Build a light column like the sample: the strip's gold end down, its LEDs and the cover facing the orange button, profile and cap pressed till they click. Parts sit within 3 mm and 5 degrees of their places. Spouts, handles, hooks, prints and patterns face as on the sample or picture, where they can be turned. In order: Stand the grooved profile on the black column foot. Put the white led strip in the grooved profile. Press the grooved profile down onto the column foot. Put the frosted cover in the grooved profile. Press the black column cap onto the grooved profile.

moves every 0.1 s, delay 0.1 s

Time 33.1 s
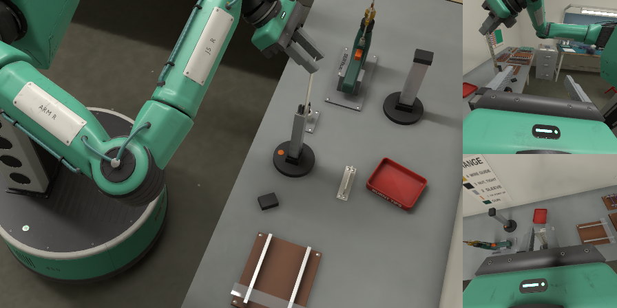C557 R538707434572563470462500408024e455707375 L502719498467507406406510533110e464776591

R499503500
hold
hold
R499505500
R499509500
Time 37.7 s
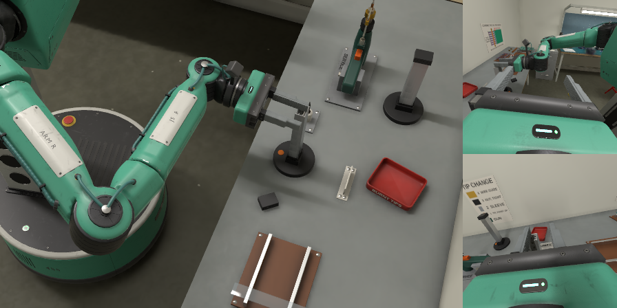C557 R535740428592509463463501407040e440733367 L502718498467507406406510533110e464776591

hold
hold
R496503501499500502505
R493500502500500502500
R488495501503500502500
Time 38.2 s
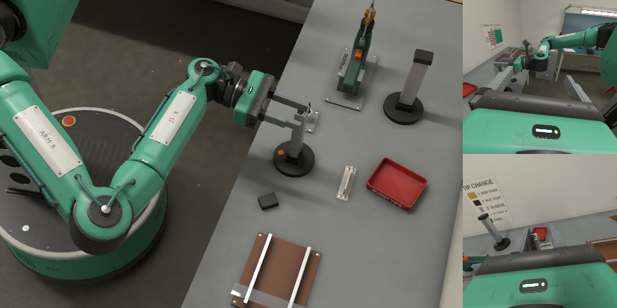C557 R535740428592508463463501407041e440733367 L502719498467507406406510533110e464776591

R483491499508501501500
R480488492515503499500
R480489486523504498500
R482493478529505497500
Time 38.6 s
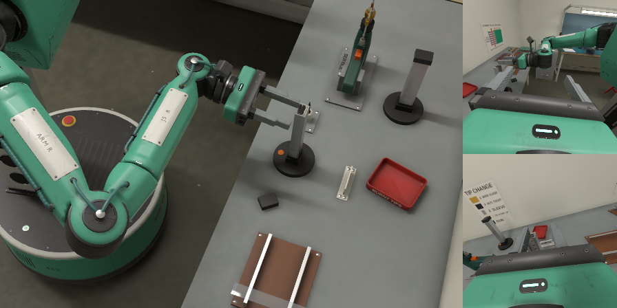C557 R529738427592512462461512409045e438733364 L502719498467507406406510533110e464776591

R483497474533506496500e473503483
R483500473535508495500
R483501473535509495500
R483503472534510496500
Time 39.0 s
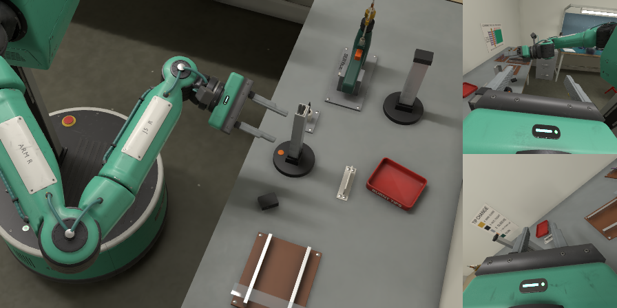C557 R521736416590525463456558432045e423736356 L502719498467507406406510533110e464776591

R483503472534511496500
R483505473534512496500
R482507473534513496500
R483508473533515496500
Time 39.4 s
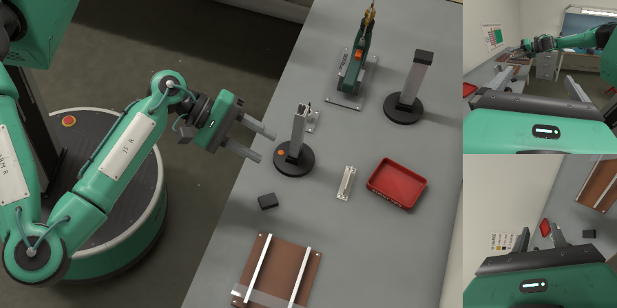C557 R515738405586536465453583469045e413736352 L502719498467507406406510533110e464776591

R483509473533516496500
R483511473532516496500e469493490
R482512473531517497500e468490489
R482514473531518497500e469489491
